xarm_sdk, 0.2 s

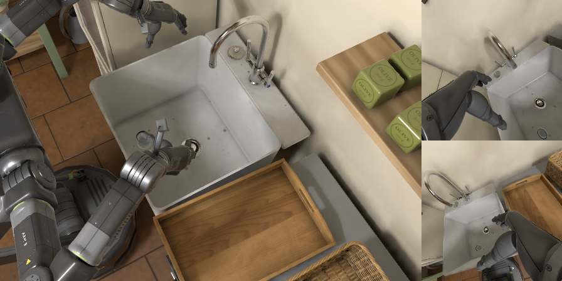R 383 -296 615, 7 79 -61, 79 -42 -45, 96, tips 15 -12 123, 21 106 124, 4 106 125, -13 107 122, -28 104 102. L 534 14 606, 0 0 -100, -100 0 0, 96, tips 15 12 123, 21 -106 124, 4 -106 125, -13 -107 122, -28 -104 102. Camera 213 -762 1585, 25 38 -89, 87 -49 3
right.set_servo_cartesian([383.1, -296.0, 614.6, -143.6, -40.6, 36.2])
right.set_gripper_position(850)
right.move_thumb(15.0, -12.0, 123.1)
right.move_index(21.1, 105.6, 124.2)
right.move_middle(3.9, 106.3, 125.3)
right.move_ring(-12.6, 106.7, 121.6)
right.move_little(-28.2, 104.4, 102.2)
left.set_servo_cartesian([533.9, 14.2, 605.9, 179.9, 0.1, -90.1])
left.set_gripper_position(850)
left.move_thumb(15.0, 12.0, 123.1)
left.move_index(21.1, -105.6, 124.2)
left.move_middle(4.0, -106.2, 125.3)
left.move_ring(-12.6, -106.9, 121.5)
left.move_little(-28.2, -104.3, 102.2)

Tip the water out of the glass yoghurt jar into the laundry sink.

right.set_servo_cartesian([394.3, -292.4, 610.7, -116.6, -39.5, 6.5])
right.move_thumb(14.9, -12.0, 123.1)
left.set_servo_cartesian([534.1, 14.3, 605.8, 179.9, 0.1, -90.0])
